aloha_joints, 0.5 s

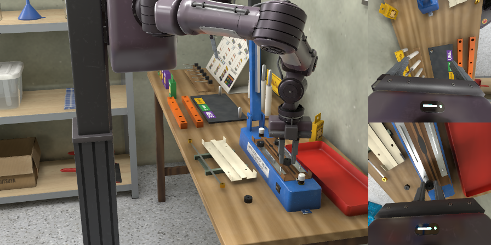R joints 92 51 -120 109 -63 -8 -107, 413 -235 110, 0 0 -100, 96 -29 0, 21. L joints 135 78 -132 127 -75 4 -150, 411 303 281, 19 -11 -98, -94 27 -22, 110. Torso joints 787. Base. Camera -105 -1372 726, 18 91 -38, 98 -20 -1
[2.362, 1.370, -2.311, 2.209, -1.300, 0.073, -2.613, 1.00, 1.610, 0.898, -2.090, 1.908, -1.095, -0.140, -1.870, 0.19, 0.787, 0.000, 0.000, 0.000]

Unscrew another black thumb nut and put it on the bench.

[2.355, 1.366, -2.315, 2.205, -1.291, 0.068, -2.614, 1.00, 1.464, 1.059, -2.050, 2.043, -1.076, -0.295, -0.884, 0.00, 0.789, 0.000, 0.000, 0.000]
